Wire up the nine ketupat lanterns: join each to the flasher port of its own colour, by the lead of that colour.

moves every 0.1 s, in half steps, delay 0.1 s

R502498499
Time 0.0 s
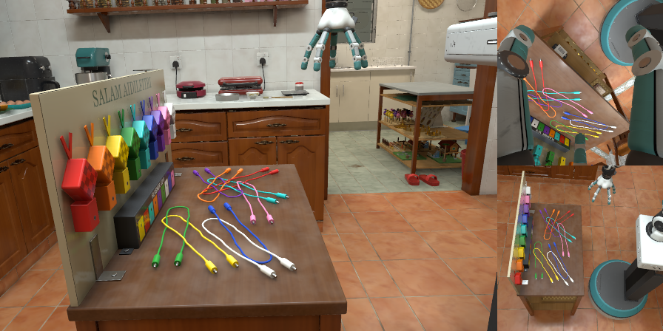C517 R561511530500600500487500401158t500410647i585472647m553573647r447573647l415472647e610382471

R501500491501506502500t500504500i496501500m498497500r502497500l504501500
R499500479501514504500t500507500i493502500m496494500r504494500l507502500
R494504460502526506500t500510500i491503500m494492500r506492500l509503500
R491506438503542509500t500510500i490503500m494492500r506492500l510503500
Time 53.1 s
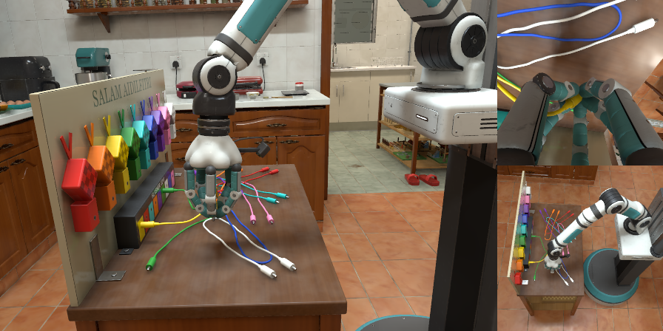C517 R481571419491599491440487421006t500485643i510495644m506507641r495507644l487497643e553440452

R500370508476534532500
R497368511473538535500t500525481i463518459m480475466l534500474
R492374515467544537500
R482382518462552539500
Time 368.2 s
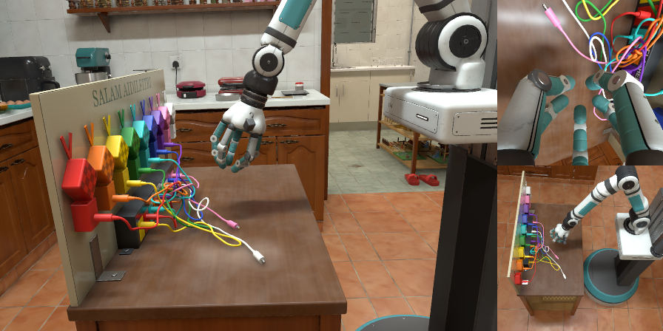C517 R487564470463593498444479580033t500476647i524493647m515520647r486520647l477492647e569423474

R515512452476562476500
R515514452477570473500
R513518454481574470500
R511520461484578469500
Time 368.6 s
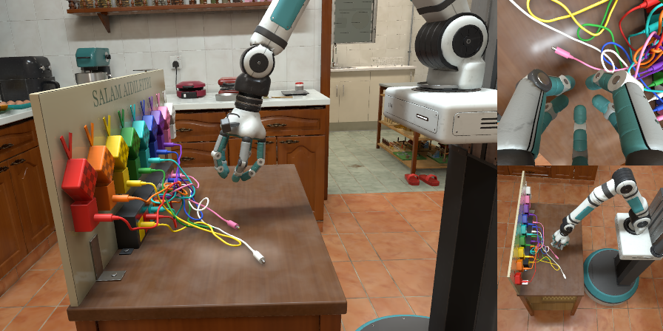C517 R490568459478597496484501599033t500476647i524493647m515520647r486520647l477492647e565426470

R509526474488580468500
R505534484493574469500
R504540493497554476500
R503538497499532484500
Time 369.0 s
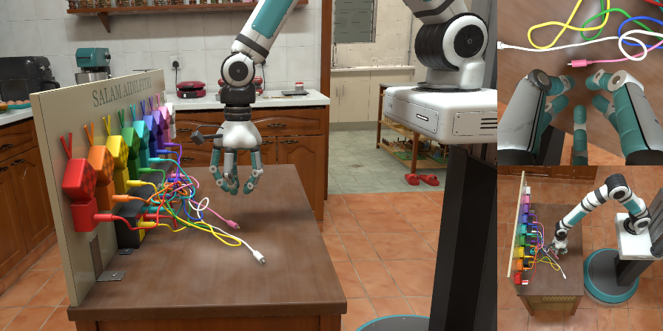C517 R492574452499600494541506591033t500476647i524493647m515520647r486520647l477492647e556433467

R502526501500514492500
R501514502
R501506502
hold
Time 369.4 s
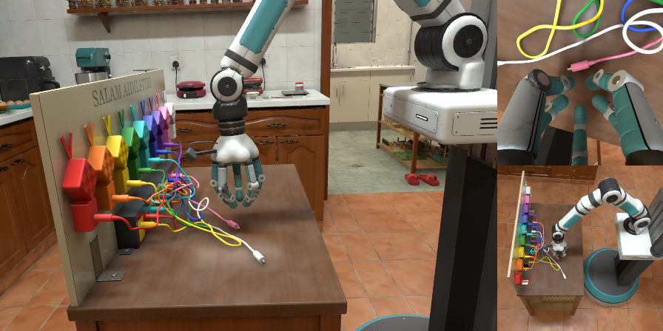C517 R492580451506600493555502584033t500476647i524493647m515520647r486520647l477492647e551438466

hold
R496506499498500499500
R489516497495500497500
R484528496493500496500
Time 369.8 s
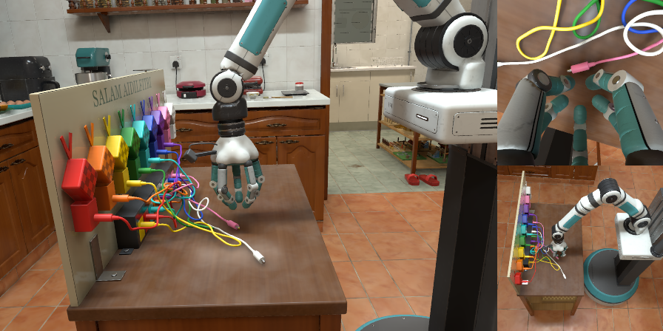C517 R492581451506600493555503584033t500476647i524493647m515520647r486520647l477492647e550439466

R482532495493500496500
R489530497495500497500
R496526499498500499500
R500520500
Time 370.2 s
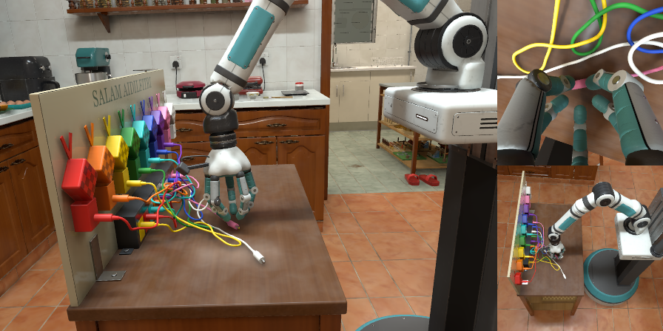C517 R488588450509599488555505584033t500476647i524493647m515520647r486520647l477492647e544445466

R500516500501500502500
R502510501506500505500
R504506499511500509500
R504502499511500509500
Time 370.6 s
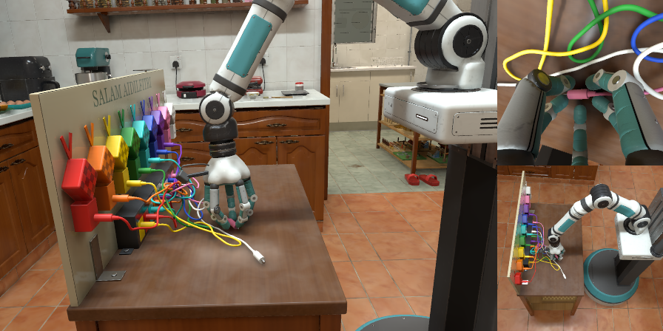C517 R488592450508599490555504584033t500476647i524493647m515520647r486520647l477492647e543448465

R504502499509500508500
hold
hold
R502500501
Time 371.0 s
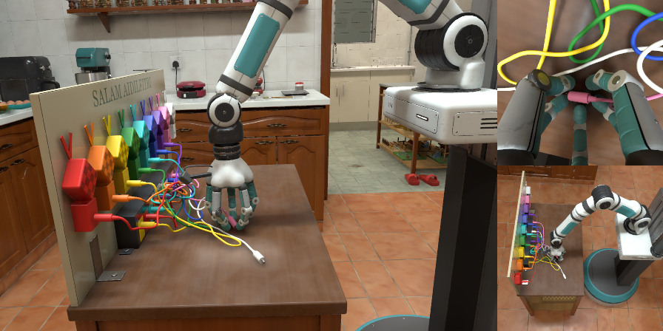C517 R488593449503600496555502584033t500476647i524493647m514520647r486520647l477492647e544447463

hold
Rt500502500i498500500m499498500r501499500
Rt500506500i495501500m497496500r503496500
hold
Rt500506500i495501500m497496500r503496500
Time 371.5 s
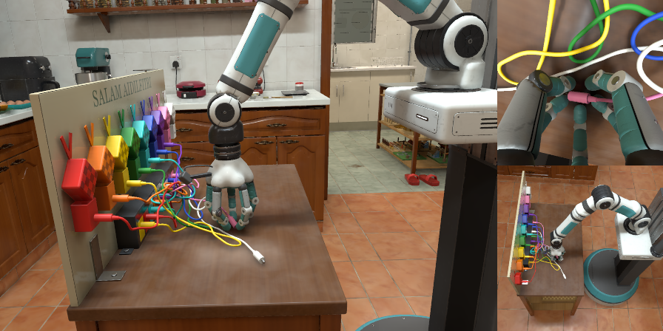C517 R488593449503600496555502584029t500478647i522493647m513519647r486519647l477492647e544447463

R504498499t500506500i495502500m497496500r503496500
R505496496t500506500i495502500m497496500r503496500
R504492499t500506500i495502500m497496500r503495500
R502486501t500506500i494502500m500499500r503495500
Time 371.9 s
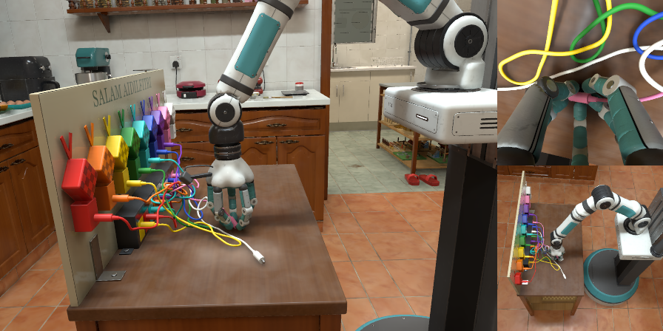C517 R488593449503600496555502584017t500485647i517494647m510515647r490514647l477492647e544446463

R499482504t500503499i500500499r503495499
R498482507t500504497i496502497m497495497r503496497l504501498
R496482507t500507495i492503494m494490494r506492493l509503496
R495484510t500508495i489504494m492488493r507490492l511504495
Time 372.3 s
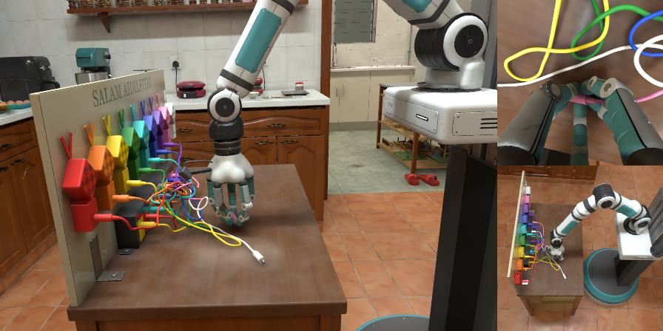C517 R488590449503600496555502584013t500488647i514495647m509514647r491512648l477492646e545445463

R493484512i491503495m494491494l509503496
R493482512m495493495
R493478511i493503496m497495497r505490495l504501498
R495474510
